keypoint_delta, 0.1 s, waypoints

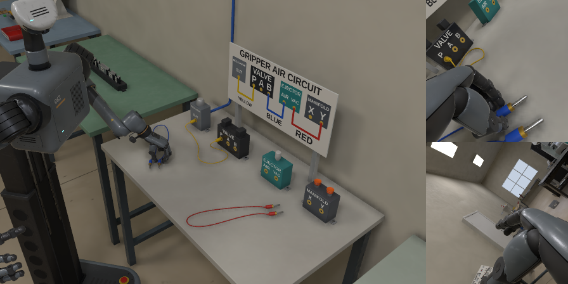R -454 796 699, 95 -17 27, 25 -14 -96, 96, tips 17 -13 122, 29 106 124, 6 107 125, -18 107 121. L -226 1192 1546, -1 100 -4, -100 -1 -4, 17, tips 17 -28 124, 25 -61 125, 6 -62 124, -13 -41 66. Base. Camera 2059, 0 58 82, 100 -1 0

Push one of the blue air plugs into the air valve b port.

R501500500 L499502500519500503486499502t500492499i499506499m500505500r500500500 B500500499
